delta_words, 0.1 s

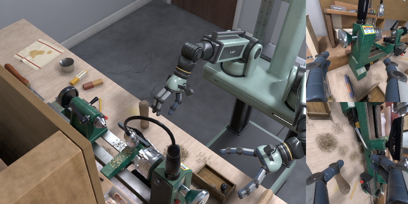R 31 984 854, -40 79 -46, -65 -60 -46, 64, tips 0 -41 145, 12 40 146, -12 40 146. L 237 934 560, -93 29 -22, -25 -5 97, 126, tips 0 75 145, 12 -74 147, -12 -74 147. Camera 1222, -1 74 68, 100 1 0

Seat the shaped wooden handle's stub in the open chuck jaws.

R left 5 down 21 away 20 tipaway 12 cw 2 tipleft 6 open 1t500499500i500500500m500500500 L right 0
